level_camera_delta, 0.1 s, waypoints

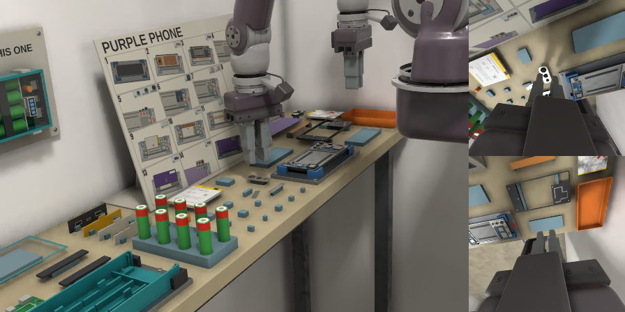R 247 267 1289, 0 100 -1, 56 0 83, 12. L 16 339 1042, 0 100 1, 90 0 44, 18. Base. Camera 394, -2 31 95, 100 7 0

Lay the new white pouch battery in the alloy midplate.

R500500500501502500500 L473501481500526500500 B500500500
